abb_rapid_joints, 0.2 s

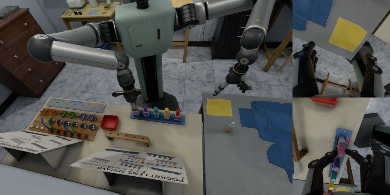R joints 116 34 -116 131 -68 9 6, 393 -142 876, 0 0 -100, -100 4 0, 15, tips 0 -17 144, 23 78 145, 0 16 146, -23 78 145. L joints 138 68 -141 121 -77 11 -131, 419 393 890, -1 0 -100, 4 -100 0, 126, tips 0 76 145, 23 -74 147, 0 -74 147, -23 -74 147. Torso joints 649. Base. Camera 872 -58 1557, -61 -1 -79, 14 98 -12
T_ROB_R: MoveAbsJ [115.9,34.1,-115.7,131.4,-68.2,9.0,6.4], vmax, fine, tool0;
T_ROB_R: g_MoveTo 15.0;
T_ROB_R: Set_thumb [0.0,-17.0,144.0];
T_ROB_R: Set_index [23.0,78.1,144.7];
T_ROB_R: Set_middle [0.0,15.7,146.4];
T_ROB_R: Set_ring [-23.0,77.8,145.3];
T_ROB_L: MoveAbsJ [137.7,68.0,-141.0,121.1,-77.3,10.9,-130.7], vmax, fine, tool0;
T_ROB_L: g_MoveTo 126.1;
T_ROB_L: Set_thumb [0.0,75.7,144.9];
T_ROB_L: Set_index [23.0,-74.0,146.6];
T_ROB_L: Set_middle [0.0,-74.0,146.6];
T_ROB_L: Set_ring [-23.0,-74.0,146.5];
Set_torso [648.9];
Set_base [0.0,0.0,0.0];

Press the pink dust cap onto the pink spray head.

T_ROB_R: MoveAbsJ [115.9,34.1,-115.7,131.5,-68.2,8.8,6.4], vmax, fine, tool0;
T_ROB_R: g_MoveTo 19.1;
T_ROB_R: Set_thumb [0.0,-20.0,144.0];
T_ROB_R: Set_index [23.0,78.2,144.6];
T_ROB_R: Set_middle [0.0,18.3,146.6];
T_ROB_R: Set_ring [-23.0,77.7,145.4];
Set_base [0.2,0.0,0.0];
